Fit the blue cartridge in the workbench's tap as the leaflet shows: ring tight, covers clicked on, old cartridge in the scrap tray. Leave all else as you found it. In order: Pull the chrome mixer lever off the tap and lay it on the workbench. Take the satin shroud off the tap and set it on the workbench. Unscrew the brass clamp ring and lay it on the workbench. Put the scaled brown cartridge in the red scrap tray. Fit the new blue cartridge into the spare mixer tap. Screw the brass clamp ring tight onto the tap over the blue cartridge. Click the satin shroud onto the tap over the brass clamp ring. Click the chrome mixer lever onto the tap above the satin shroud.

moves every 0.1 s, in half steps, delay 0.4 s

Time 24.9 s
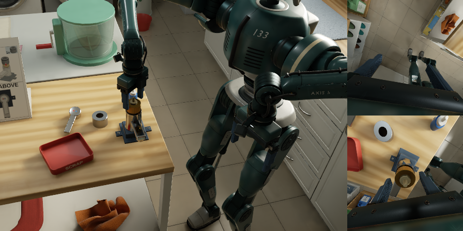C542 R484723515500600501561500579068e477643585 L567689427501600501444500583110e640618420

hold
R500498500500500500469
hold
hold
hold
hold
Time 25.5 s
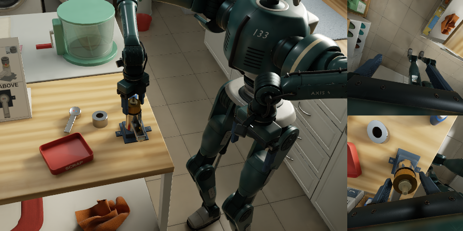C542 R484728515500600500565500576068e477646584 L568689427501600501444500583110e640618420

hold
R500500500500492500500
R500500500502454499500
R500500500502412499500
R500500500502392499500e500498500
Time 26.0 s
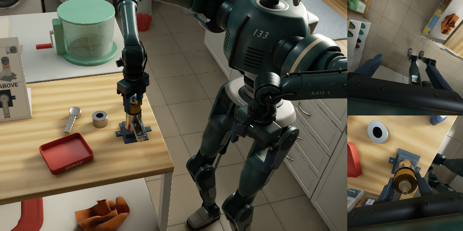C542 R484728514500600500565501576050e477646584 L568689427501600501444500583110e640618420

R501500502502388499500
R501500502502388499500
R501500502502388499500
R501500502502386499500e500496500
R501500502502386499500
